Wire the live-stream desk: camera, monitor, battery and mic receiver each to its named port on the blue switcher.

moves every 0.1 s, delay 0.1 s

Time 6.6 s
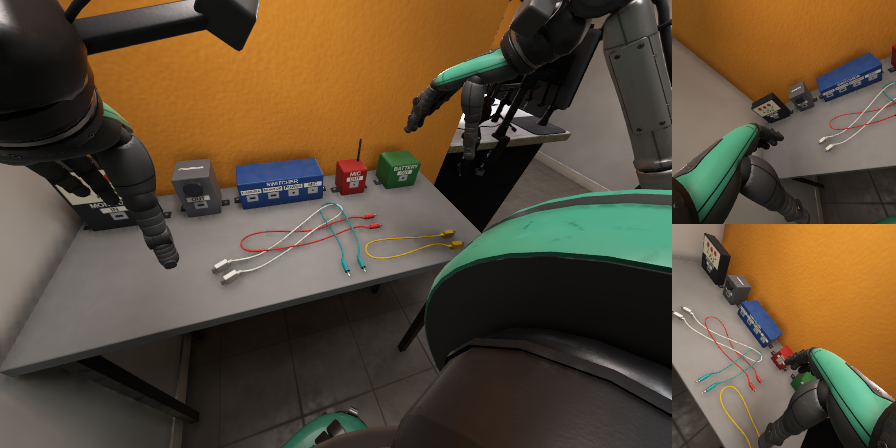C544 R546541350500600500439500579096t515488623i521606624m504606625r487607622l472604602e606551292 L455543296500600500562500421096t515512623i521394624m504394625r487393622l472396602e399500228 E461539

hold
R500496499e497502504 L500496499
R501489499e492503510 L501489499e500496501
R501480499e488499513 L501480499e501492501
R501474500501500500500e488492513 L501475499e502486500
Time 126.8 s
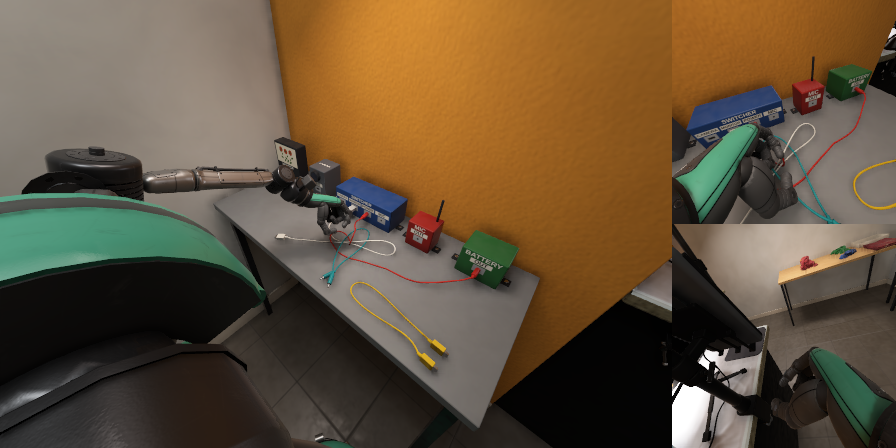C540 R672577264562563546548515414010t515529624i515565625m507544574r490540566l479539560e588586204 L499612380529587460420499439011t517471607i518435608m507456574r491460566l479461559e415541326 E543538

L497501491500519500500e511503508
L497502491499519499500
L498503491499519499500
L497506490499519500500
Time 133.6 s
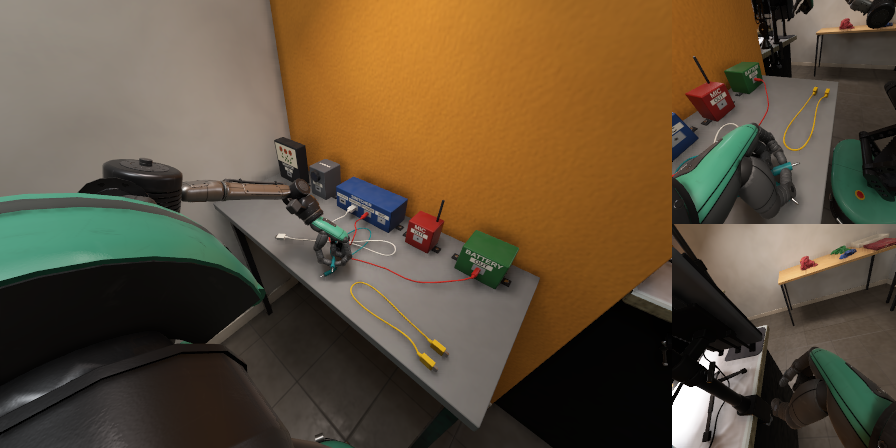C540 R672576264562563546548515414010t515529624i515565625m507544574r490540566l479539560e588586204 L495623358498586450400501504001t518466607i519445609m507455564r490457557l478458552e423547330 E543538

L503495507501480500500
L503495507501480500500
L504495507500481500500
L504496507500481500500
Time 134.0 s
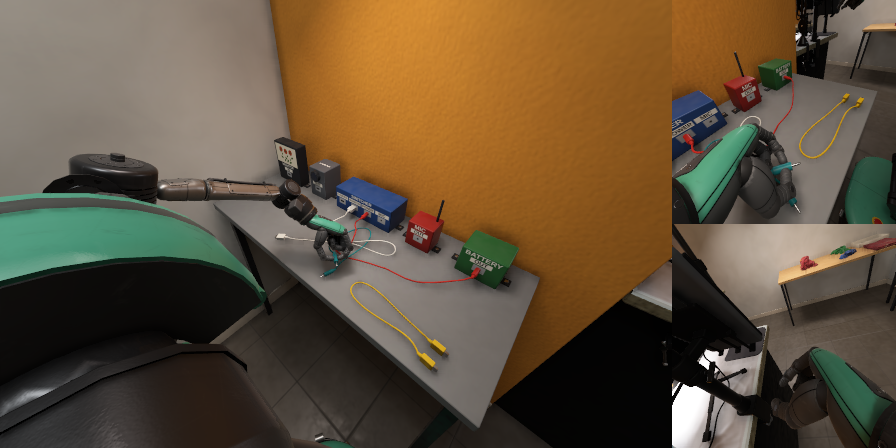C540 R672576264562563546548515414010t515529624i515565625m507544574r490540566l479539560e588586204 L497621362514586452404500472001t518466607i519445609m507455563r490457556l478458552e416542326 E543538

L504497507500481500500
L503497508501481500500
L504497508501481500500
L504498507500481500500
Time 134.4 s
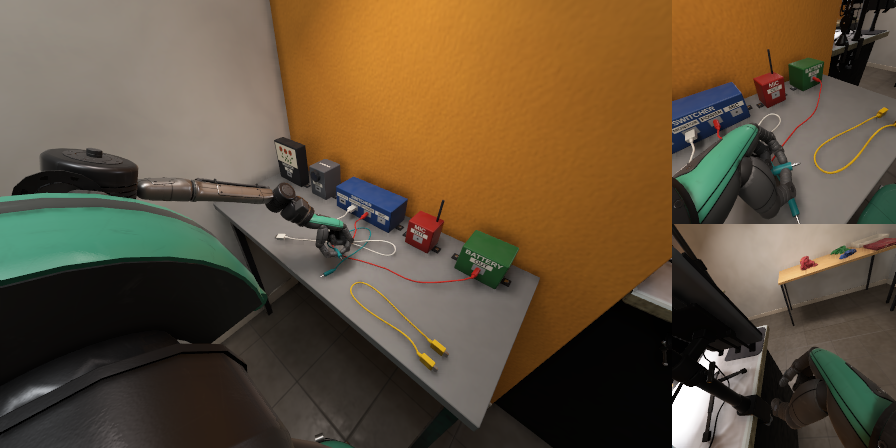C540 R672577264562563546548515414010t515529624i515565625m507544574r490540566l479539560e588586204 L499620365525587457414500450001t518466607i519445609m507455563r490457556l478458552e412540324 E543538

L504499507500481499500
L504499507500480500500
L504499507500480501500
L505499507501481500500
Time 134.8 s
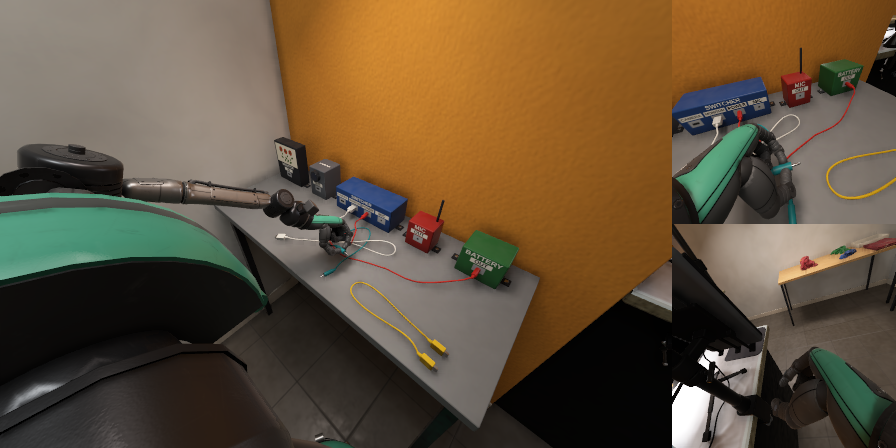C540 R672577264562563546548515414010t515529624i515565625m507544574r490540566l479539560e588586204 L501619369537587466434499425001t518466607i519445609m507455563r490457556l478458552e409537321 E543538

L505500507501482500500
L504500507500484500500
L504500506500485500500
L504499506500484500500
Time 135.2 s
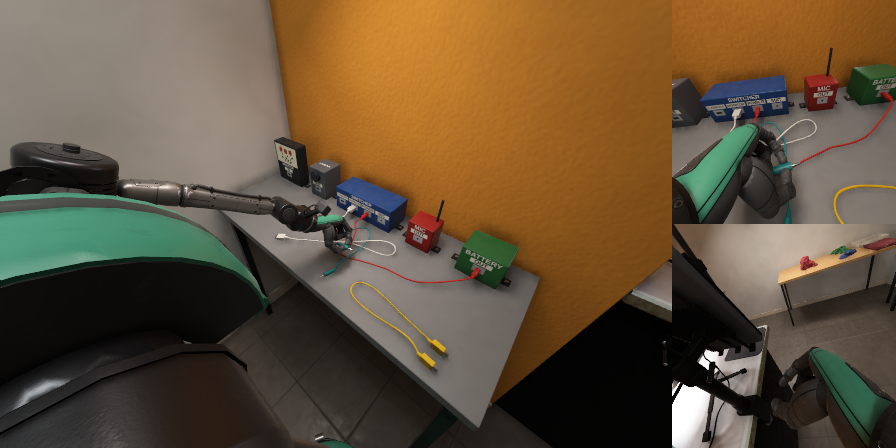C540 R672577264562563546548515414010t515529624i515565625m507544574r490540566l479539560e588586204 L504619372544587476454500411001t518466607i519445609m507455563r490457556l478458552e409537321 E543538

L504499507500483500500
L505499508500482500500t501493496l500500499
L505499509500480500500
L506499509501480500500
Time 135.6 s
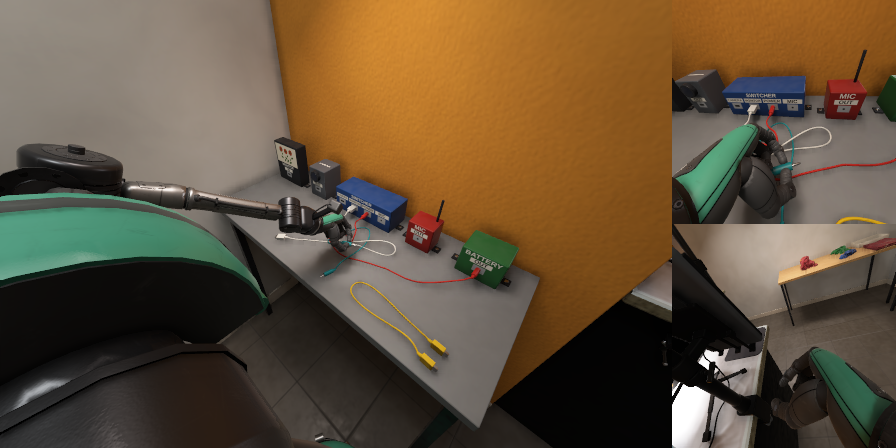C540 R672576264562563546548515414010t515529624i515565625m507544574r490540566l479539560e588586204 L506619375549587488478499403001t519466607i519445609m507455563r490457556l478458551e410538322 E543538

L506499508501480500500
L506499508500480500500
L506500508500480500500
L506500508500481500500
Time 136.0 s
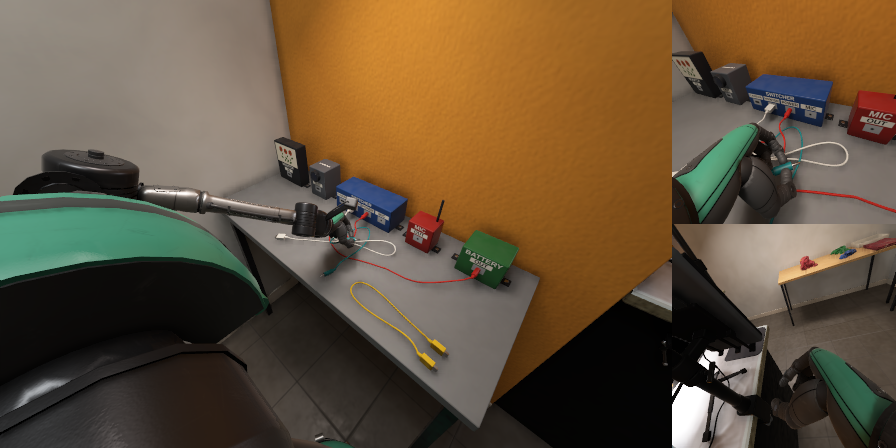C540 R672577264562563546548515414010t515529624i515565625m507544574r490540566l479539560e588586204 L508619379550587503507499400001t519466607i519445609m507455563r490457556l478458551e414541325 E543538

L506501507500481500500i501510494e516510510
L506501508500481500500i501509494e518509511
L507502509501481500500
L507503509500480501500
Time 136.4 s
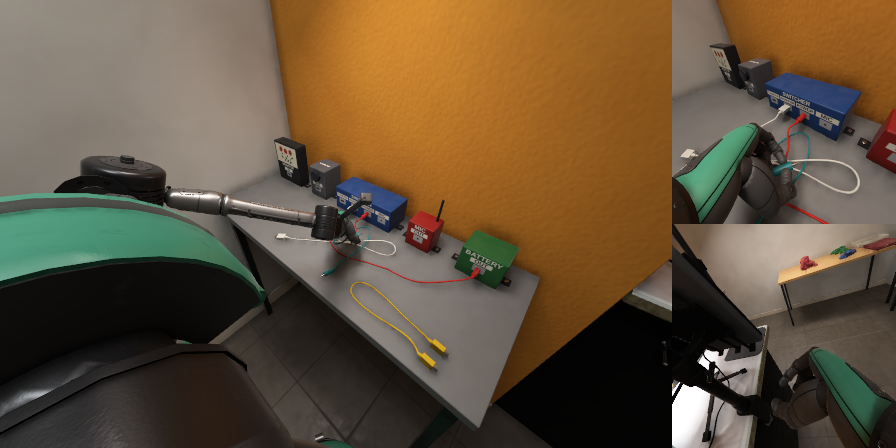C540 R672576264562563546548515414010t515529624i515565625m507544574r490540566l479539560e588586204 L511620383548586516534499406001t519467607i519445609m507455563r490457556l478458551e421545329 E543538

L507503509500480501500t501492496
L507504509500481500500
L507504510500481500500t501493497
L507504510500481500500
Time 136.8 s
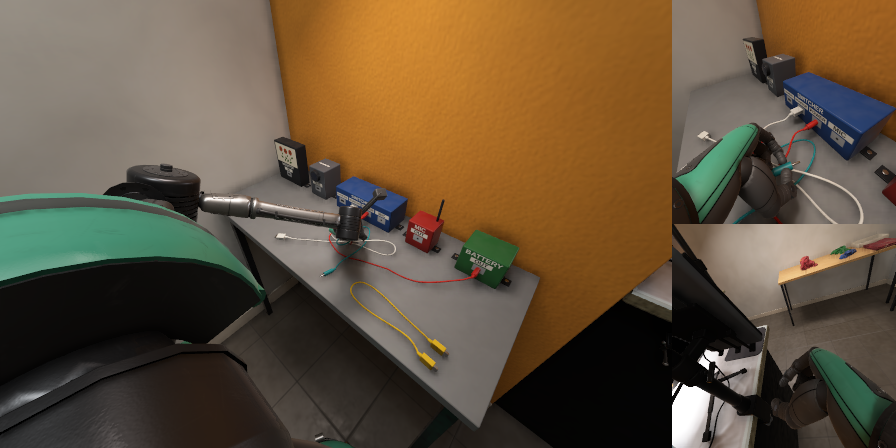C540 R672576264562563546548515414010t515529624i515565625m507544574r490540566l479539560e588585204 L513621388541587528559499419001t519467607i519446609m507455563r490457556l478458551e431551333 E543538

L507505510501481500500t500492496
L507504509501483500500t500493496
L504502505500489501500
hold
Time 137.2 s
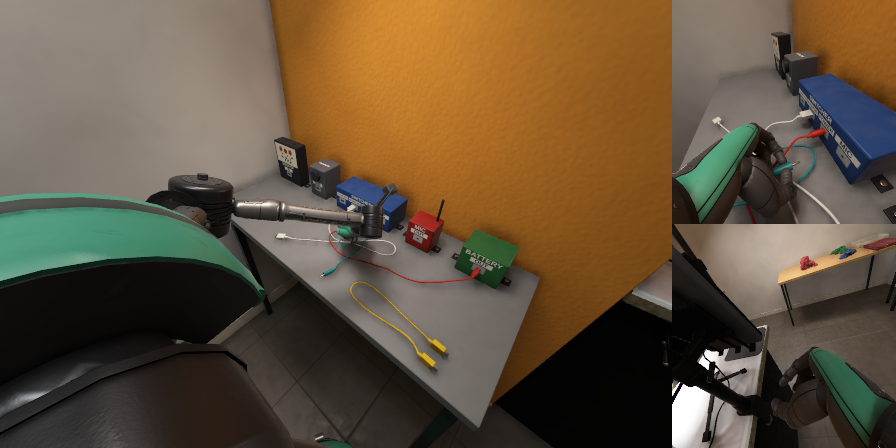C540 R672576264562563546548515414010t515529624i515565625m507544574r490540566l479539560e588585204 L516623391533587537576499435001t519467607i519446609m507455563r490457556l478458551e441556335 E543538

hold
hold
L500500500
L503501502500501500500
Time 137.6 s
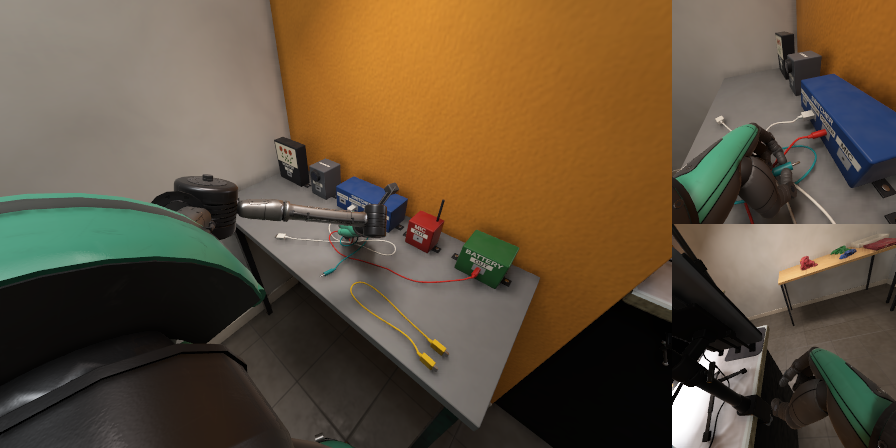C540 R672576264562563546548515414010t515529624i515565625m507544574r490540566l479539560e588586204 L516623392532587537576499436001t519467607i519446609m507455563r490457556l478458551e442556335 E543538

L511503510499503501500e512499503
L519504518498504502500
L522505520497505502500
L521506518498504501500t500491495i502510494
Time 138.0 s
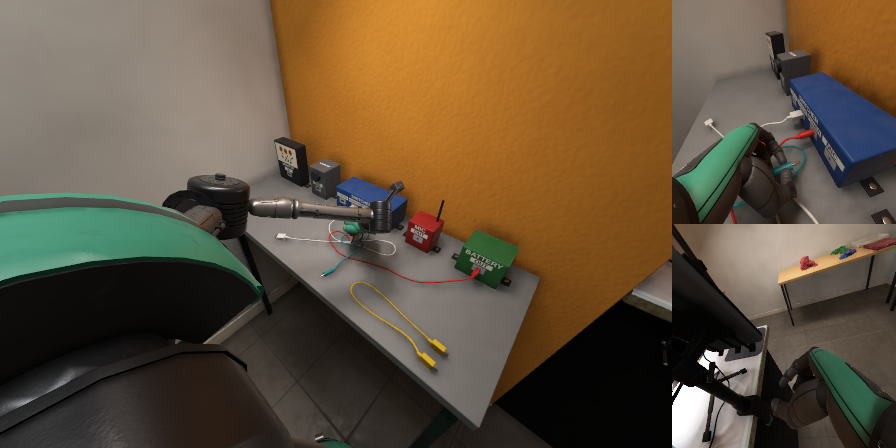C540 R672576264562563546548515414010t515529624i515565625m507544574r490540566l479539560e588586204 L522625397532589533573499432001t519467607i519446609m507455563r490457556l478458551e449557336 E543538

L517505516499502501500t501490494i503511493
L512504512t501488493i503513491
Lt501487492i503514490
L501500501t501488494i503513492
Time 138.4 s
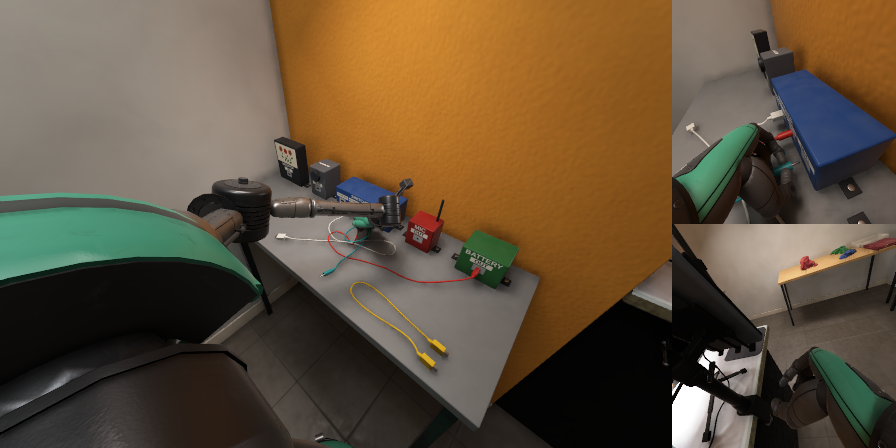C540 R672576264562563546548515414010t515529624i515565625m507544574r490540566l479539560e588586204 L528627402532589532572499430001t519466607i519446609m507455563r490457556l478458551e456559336 E543538

L500499500t500493496i502509495m500500499
hold
hold
L502500502497500503500
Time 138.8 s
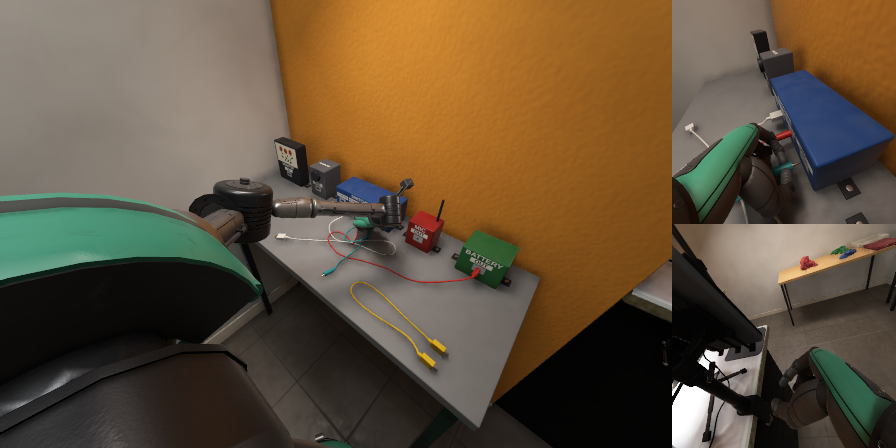C540 R672576264562563546548515414010t515529624i515565625m507544574r490540566l479539560e588586204 L528627402532589532572499430001t519467607i520445609m507455562r490457556l478458551e456559336 E543538

L503500503494500505500
L504499503495500504500
L502499503
L502499503
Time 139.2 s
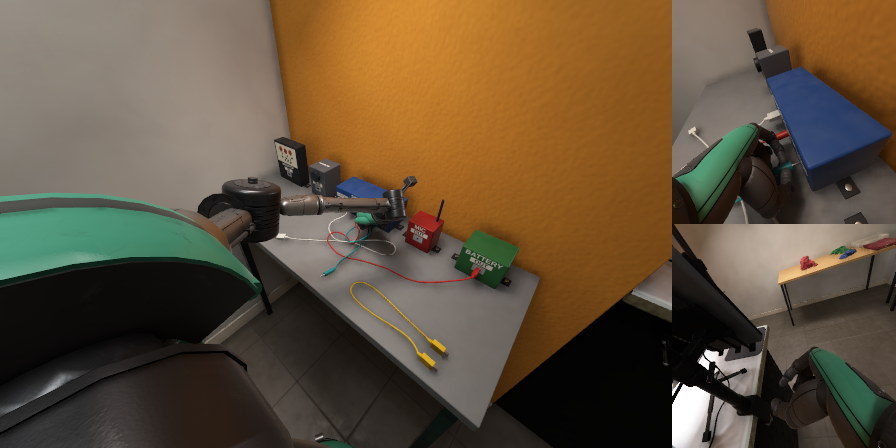C540 R672576264562563546548515414010t515529624i515565625m507544574r490540566l479539560e588586204 L529627403527593526572499430001t518466607i520445609m507455562r490457556l478458551e461559336 E543538

L503500503t501492495i501510493
Lt502490495i501512492
Lt501492495i500510493
Lt502490494i501512492
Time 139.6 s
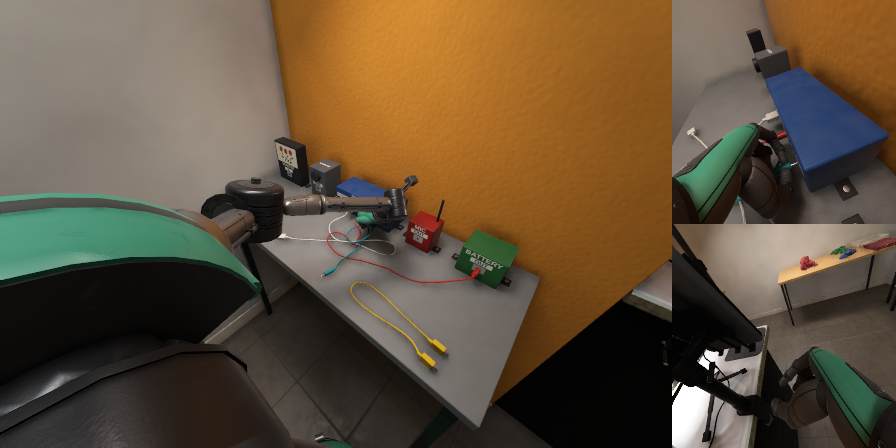C540 R672576264562563546548515414010t515529624i515565625m507544574r490540566l479539560e588586204 L530627404528592526572499430001t518466607i520445609m507455562r490457556l478458551e462559336 E543538

Lt502488494i501513491
Lt502486492i501515489
Lt502485491
Lt503483490i504517488
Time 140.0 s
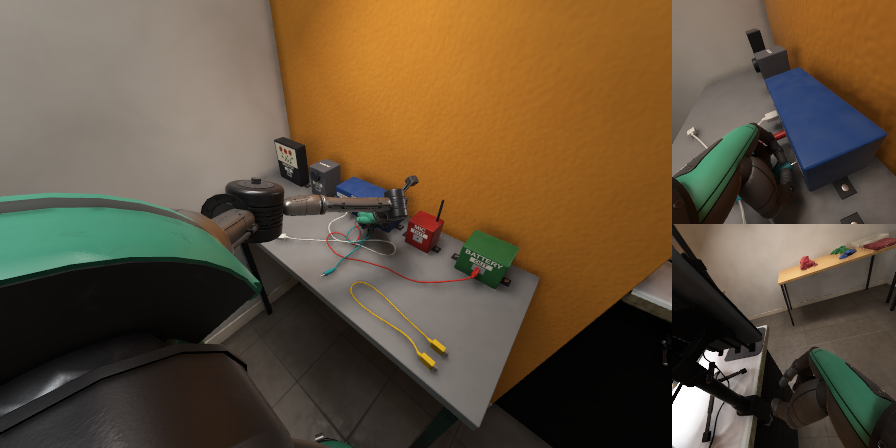C540 R672576264562563546548515414010t515529624i515565625m507544574r490540566l479539560e588586204 L530627404527592527572499430001t519466607i519446609m507455562r490457556l478458551e462559336 E543538

L502499502499499501500t502482489i503518487
L504499503499497501500
L504499504499496501500
L505499505499497501500
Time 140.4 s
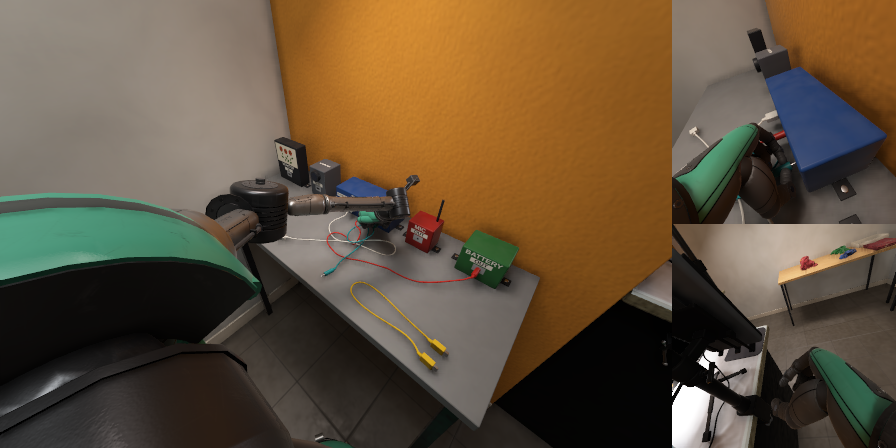C539 R672576264562563546548515414010t515529624i515565625m507544574r490540566l479539560e588586204 L530627405525593526574499433001t518466607i519446609m507455562r490457556l478458551e465559336 E543538

L505499505500498500500
L505499505502498498500
L505500505504499496500
L506500506506500494500
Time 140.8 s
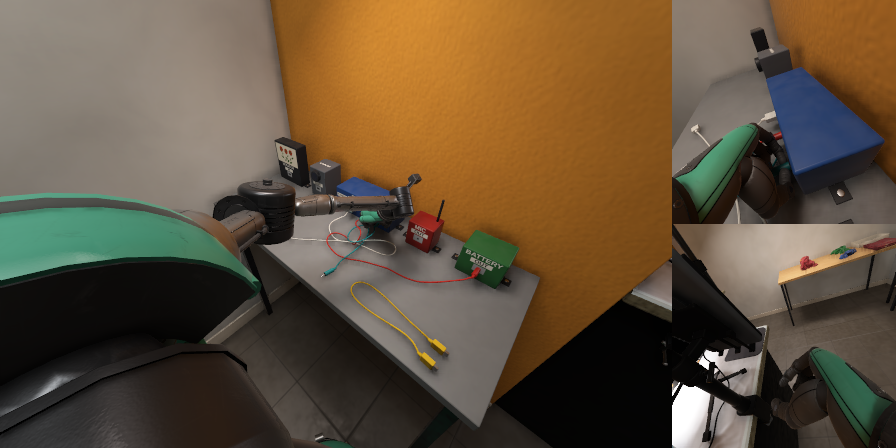C539 R672576265562563546548515414010t515529624i515565625m507544574r490540566l479539560e588586204 L532627406526592529576499434000t517466606i519445609m507455562r490457556l478458551e467560335 E543538

L506499506507500493500
L506499506506500494500
hold
L505499503501500498500t506483490i504519486
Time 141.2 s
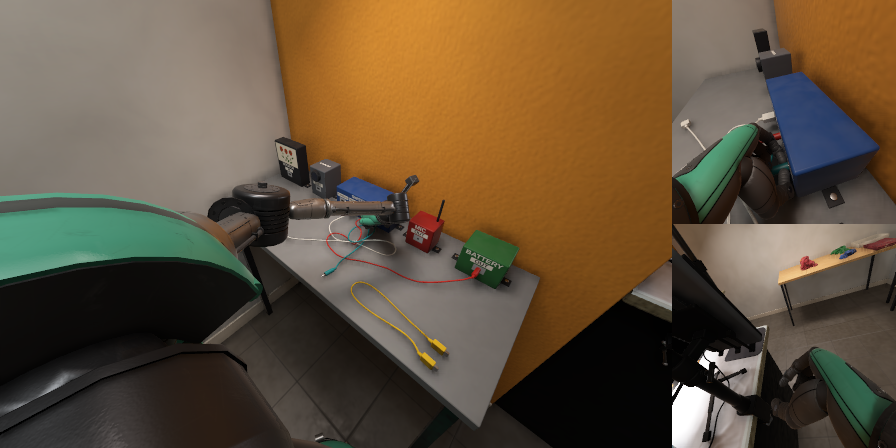C539 R672576265562563546548515414010t515529624i515565625m507544574r490540566l479539560e588586204 L533627407533588535575498434000t516466606i519445609m507455562r490457556l478458551e464561335 E543538

hold
hold
L502499501t506484491i504517488e500496502
L499499499t506487493i503514490
Lt506490495i503512492
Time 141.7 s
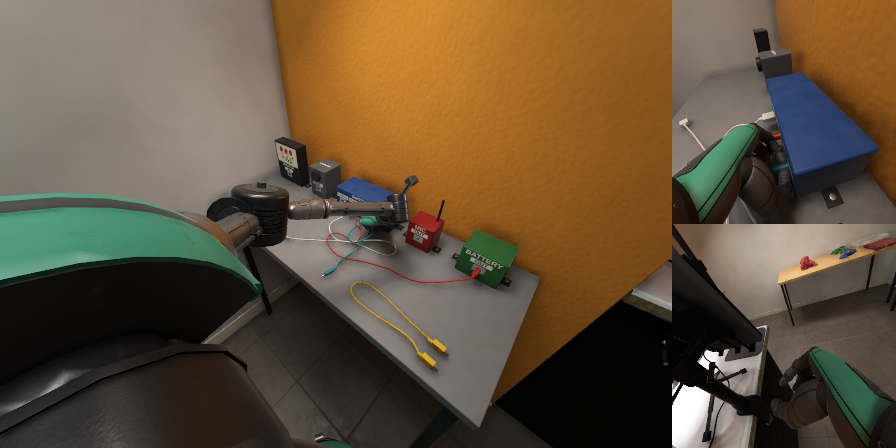C540 R672576264562563546548515414010t515529624i515565625m507544574r490540566l479539560e588586204 L532627406534587536575498434000t517466606i519445609m507455562r490457556l478458551e463560335 E543538

Lt504491495i502511493
L500499500t504492496i502510494
Lt503493496i501509494
hold
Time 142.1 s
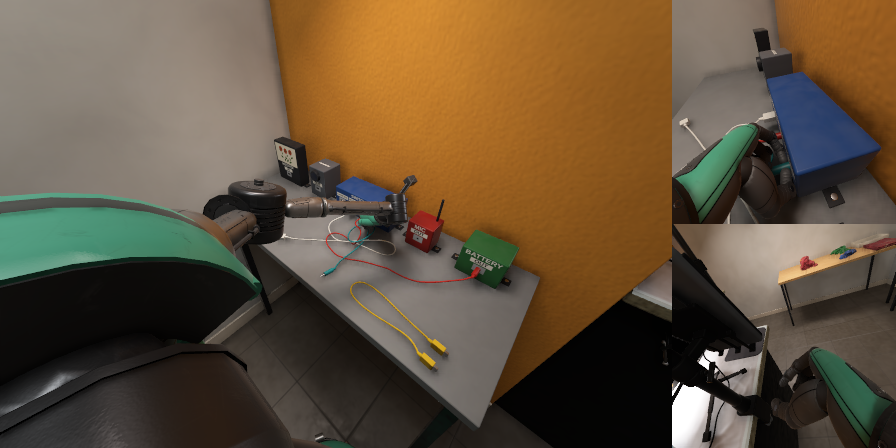C540 R672576264562563546548515414010t515529624i515565625m507544574r490540566l479539560e588585204 L532627406534587535575498434001t519466607i521445609m507455562r490457556l478458551e462560335 E543538

L501500500t502494497i501508495
Lt501496498i501506497
Lt500499499i500502499
Lt500501500i500499500
Lt500502500i500499500
Lt501503500i500498499
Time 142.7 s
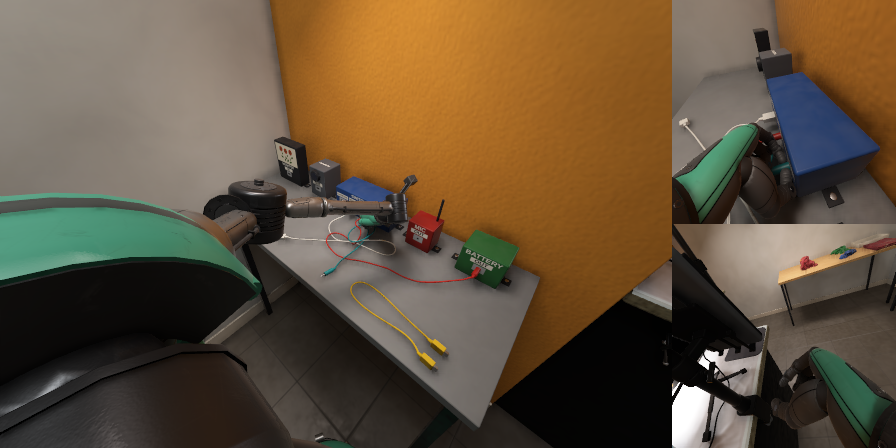C540 R672576264562563546548515414010t515529624i515565625m507544574r490540566l479539560e588585204 L532627406534587536575497434003t518467607i518444609m507455562r490457556l478458551e462560335 E543538

Lt500503500
Lt500506500i499493499m500501502r500501501l500501501
Lt499507500i499491499m500501506r500500503
Lt499507501i499493500m500500507r500501505l501502505
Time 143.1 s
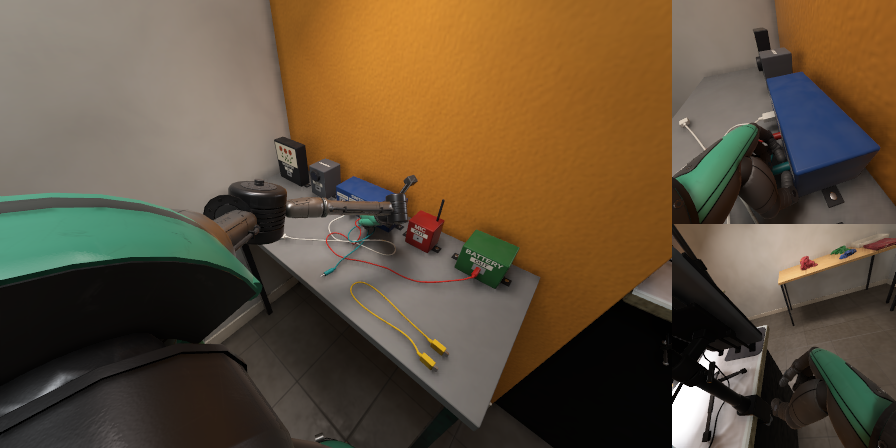C540 R672576264562563546548515414010t515529624i515565625m507544574r490540566l479539560e588585204 L532627406534587535575497434012t518473606i518437608m507456565r490457557l477459551e462560335 E543538

Lt499502500i500497500m500500506r500503505l501501504
L499498500t500497500m500500506r500502506l501501506
L497492497t500495500
L494485494t500496500i500501500m500500503r500500502l501501503
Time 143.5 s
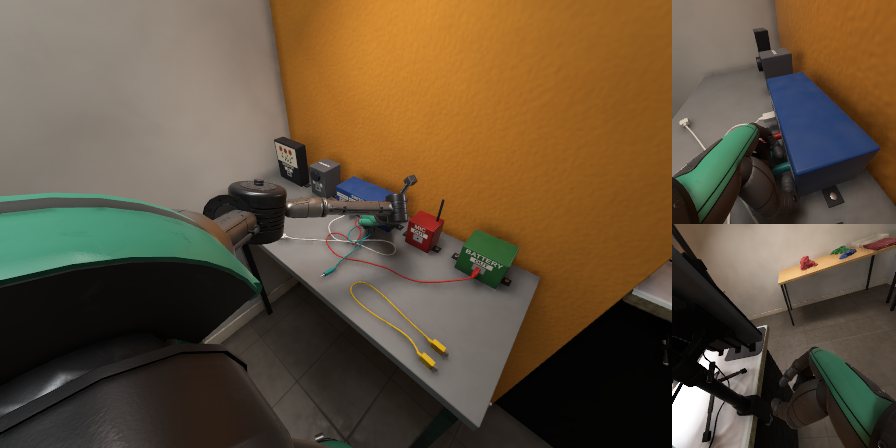C540 R672576264562563546548515414010t515529624i515565625m507544574r490540566l479539560e588585204 L532626405534587535575498434013t518473607i518434608m507456573r490460564l478461558e461559335 E543538

L486483486r500500502
L478484478l500500501
L474486474
L476487475
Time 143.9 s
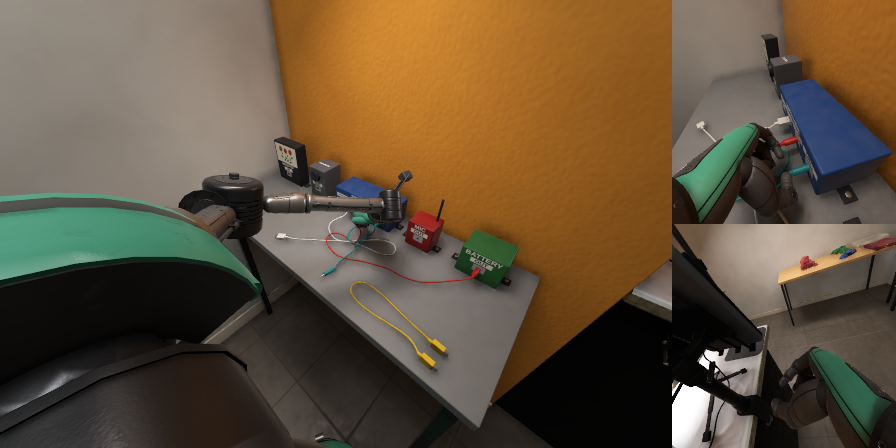C540 R672576264562563546548515414010t515529624i515565625m507544574r490540566l479539560e588585204 L524619398534587536575498434010t517471607i518435608m507456574r490460566l478461559e449556336 E543538

L485491484
hold
hold
L500501500
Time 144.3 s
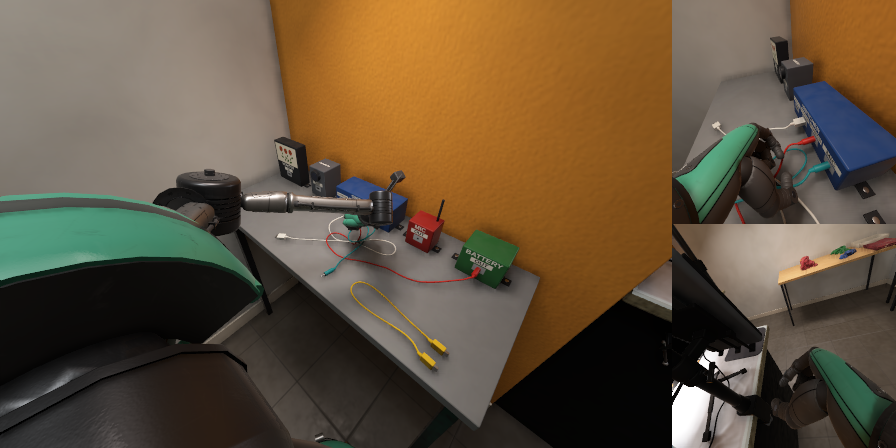C540 R672576264562563546548515414010t515529624i515565625m507544574r490540566l479539560e588585204 L520617394534587536575498434010t517471607i518435608m507456574r490460566l478461559e444555336 E543538

L498499498
L491492490e490492500
L485486484
L488489487
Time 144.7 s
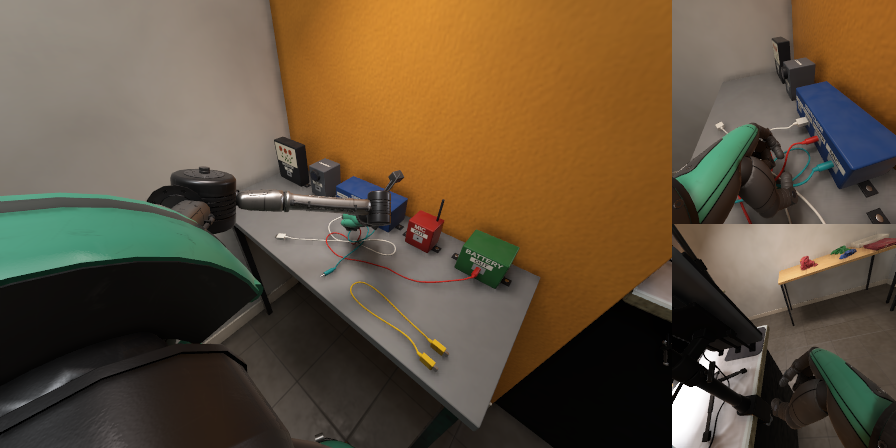C540 R672576264562563546548515414010t515529624i515565625m507544574r490540566l479539560e588585204 L516614390534587536575498434010t517471607i518435608m507456574r490460566l478461559e439552335 E543538

L495496495
hold
hold
hold
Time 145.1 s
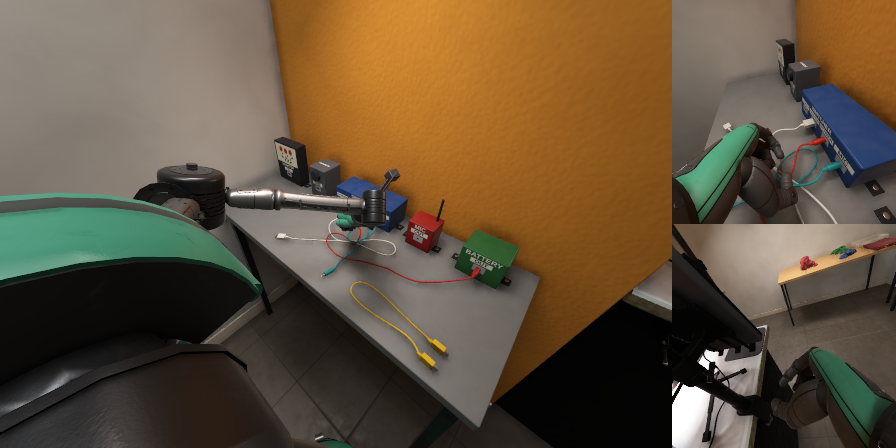C540 R672576264562563546548515414010t515529624i515565625m507544574r490540566l479539560e588585204 L515613389534587536575498434010t517471607i518435608m507456574r490460566l478461559e438552335 E543538

hold
B500502499
B499508497
B498517494
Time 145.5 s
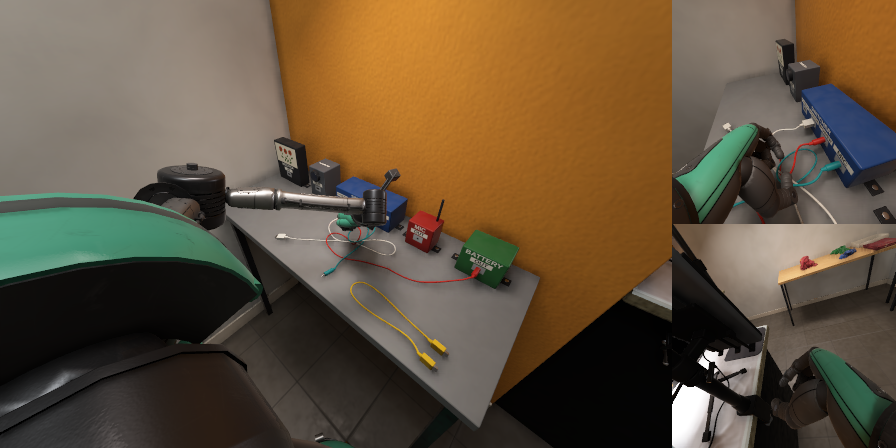C539 R672577265562563546548516414010t515529624i515565625m507544574r490540566l479539560e587586205 L515613389533587536575498434010t517471607i518435608m507456574r490460566l478461559e437552336 E543538

B498527490
L496501502 B497535487
B496542484
B496547482
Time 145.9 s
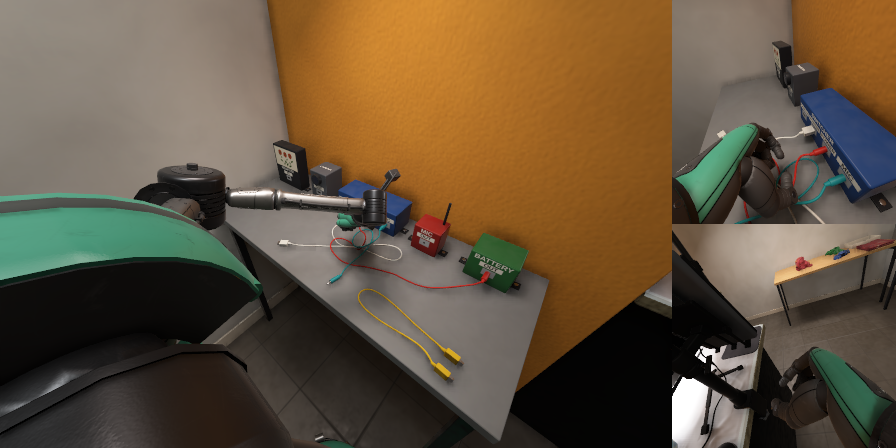C540 R672576264562563546548515414010t515529624i515565625m507544574r490540566l479539560e588585204 L515613389534587536575498434010t517471607i518435608m507456574r490460566l478461559e438552335 E543538

B496551480
B496553480
B495554479
B495554479
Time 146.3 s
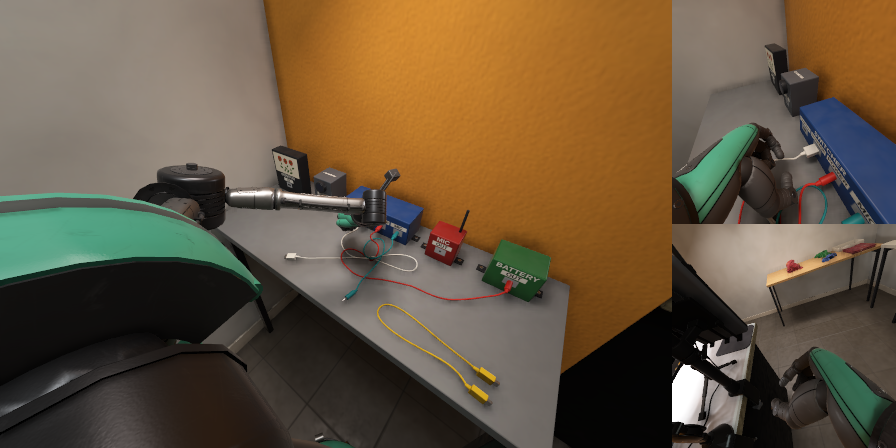C540 R672576264562563546548515414010t515529624i515565625m507544574r490540566l479539560e588586204 L515613389534587536575498434010t517471607i518435608m507456574r490460566l478461559e438552335 E543538

B495552480
B496549482
B497543484
B497537486
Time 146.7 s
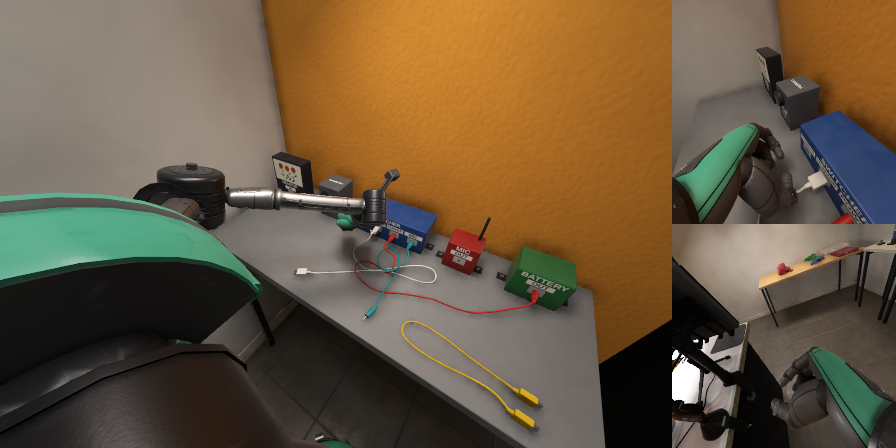C540 R672576264562563546548515414010t515529624i515565625m507544574r490540566l479539560e590586203 L515613389534587536575498434010t517471607i518435608m507456574r490460566l478461559e440552333 E543538

B497529489
B498521492
B499511495
hold
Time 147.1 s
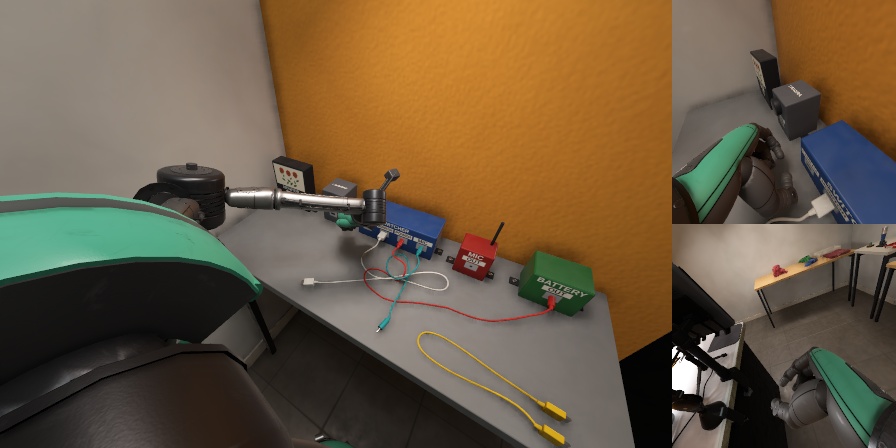C540 R672576264563563546548515414010t515529624i515565625m507544574r490540566l479539560e589585203 L515613389534587535575497434010t517471607i518435608m507456574r490460566l478461559e439551335 E543538

hold
hold
hold
hold
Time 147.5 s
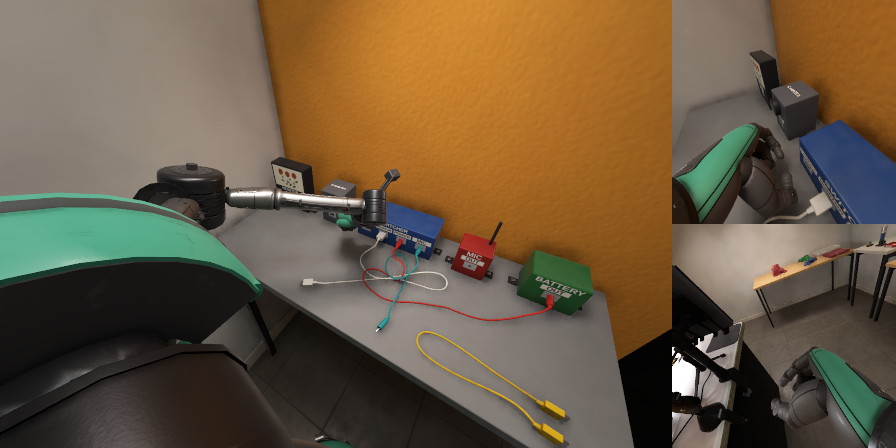C539 R672577264562563546548515414010t515529624i515565625m507544574r490540566l479539560e587585204 L515613389534587536575498434010t517471607i518435608m507456574r490460566l478461559e438552335 E543538

L499500497500508500500
L500500491500515500500
L500499488500518500500
L500499488500519500500
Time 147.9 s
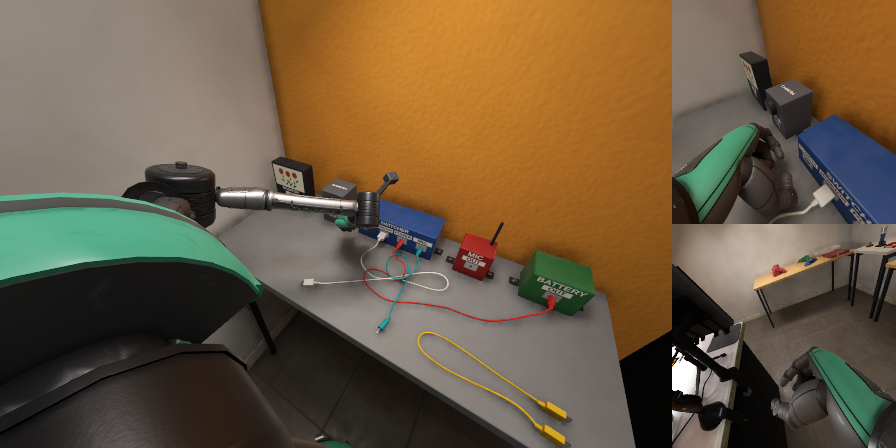C540 R672576264562563546548515414010t515529624i515565625m507544574r490540566l479539560e588585204 L516613386539587529563498422010t517471607i518435608m507456574r490460566l478461559e432550334 E543538

L500499490500519500500
L500500490500519500500
L500500490500519499500
L500499490500519499500
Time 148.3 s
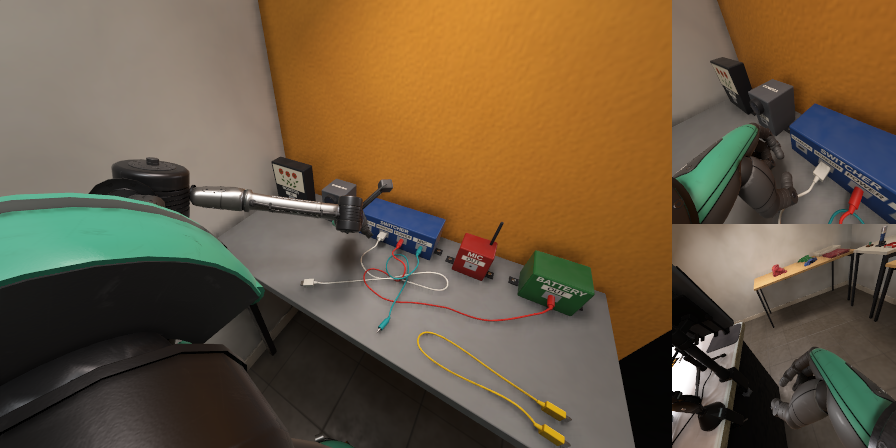C540 R672576264562563546548515414010t515529624i515565625m507544574r490540566l479539560e588585204 L516613381546587518539498408010t517471607i518435608m507456574r490460566l478461559e424546331 E543538

L500499490500519500500
L501499490500519500500
L501499490500518499500
L501499490500518499500
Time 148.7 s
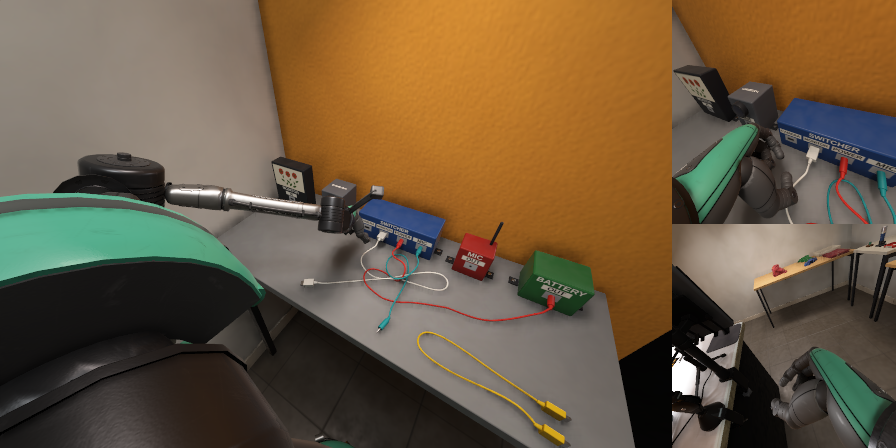C540 R672576264562563546548515414010t515529624i515565625m507544574r490540566l479539560e588586204 L516612376550587505513499401010t517471607i518435608m507456574r490460566l478461559e418543327 E543538

L502500490500519500500
L502500491500519500500
L502500491500519500500
L503500491500518500500
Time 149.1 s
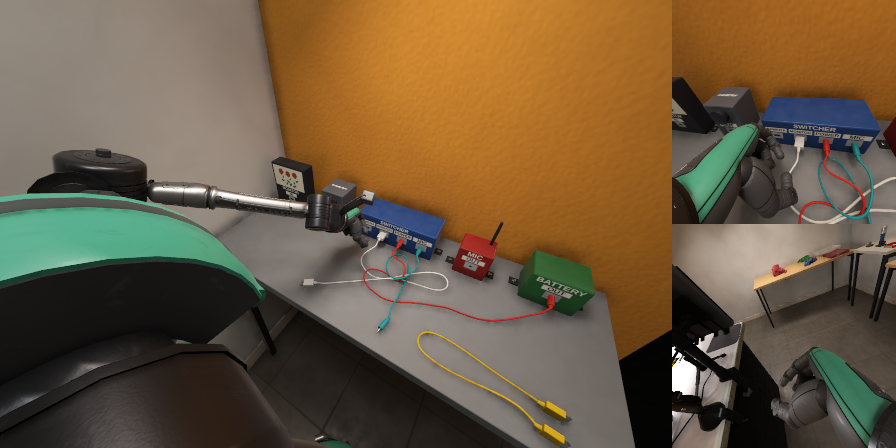C540 R672576264562563546548515414010t515529624i515565625m507544574r490540566l479539560e588586204 L517612372549587492485499401010t517471607i518435608m507456574r490460566l478461559e414540325 E543538

L503500491500518500500
L503500491500519500500
L504500491499519500500
L504499492500519500500
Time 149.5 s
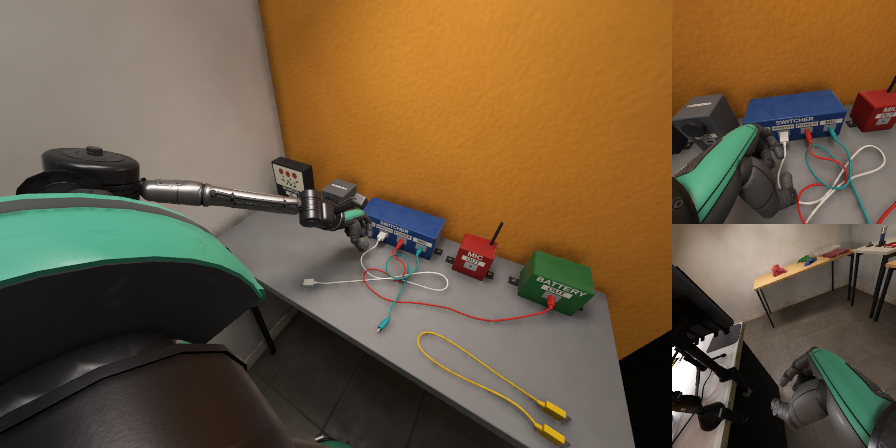C540 R672576264562563546548515414010t515529624i515565625m507544574r490540566l479539560e588586204 L519613367545587479459499409010t517471607i518435608m507456574r490460566l478461559e413540325 E543538

L505499491500519500500
L504500491500519500500
L504500491500519500500
L505499490500519499500
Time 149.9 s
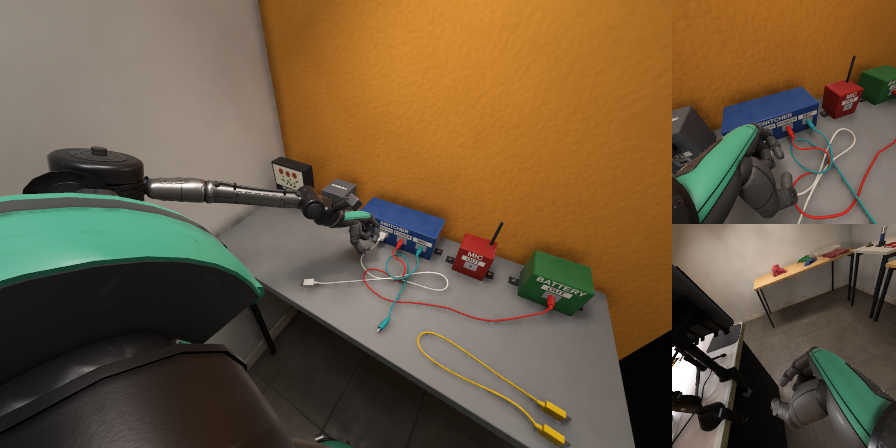C540 R672576264562563546548515414010t515529624i515565625m507544574r490540566l479539560e588585204 L520613363538587468436499423010t517471607i518435608m507456574r490460566l478461559e415540326 E543538

L505499490500519499500
L505500490500519500500
L505500489500519500500
L505499489500519500500e511503507
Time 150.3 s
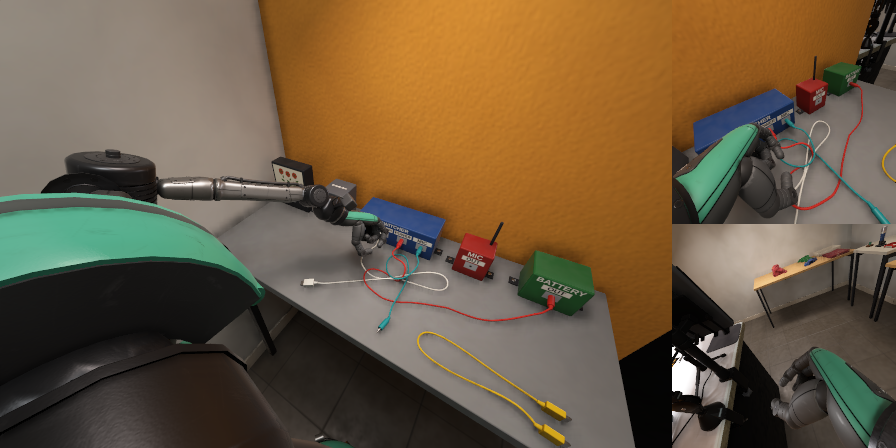C540 R672576264562563546548515414010t515529624i515565625m507544574r490540566l479539560e588585204 L522612359528587459417500444010t517471607i518435608m507456574r490460566l478461559e418543328 E543538

L504499489500519500500
L504499489500519499500
L504500488500519499500
L504500489500519500500
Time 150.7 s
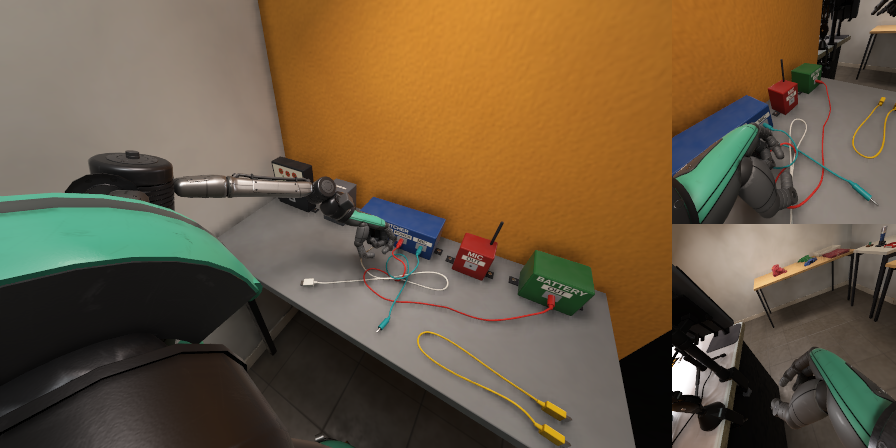C540 R672576264562563546548515414010t515529624i515565625m507544574r490540566l479539560e588585204 L523612354517587453405501469010t517471607i518435608m507456574r490460566l478461559e423544330 E543538

L504500489500519500500
L504500488500519500500
L504502487500519500500
L505503487500519500500
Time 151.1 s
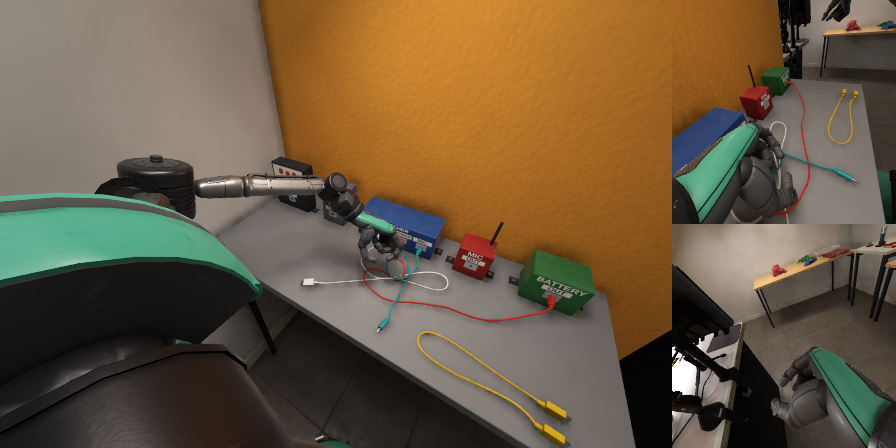C540 R672576264562563546548515414010t515529624i515565625m507544574r490540566l479539560e588585204 L524612348503587450400501496010t517471607i518435608m507456574r490460566l478461559e430547333 E543538

L505504487500518500500
L505505487500518500500
L504507486500519501500
L504508486500519501500
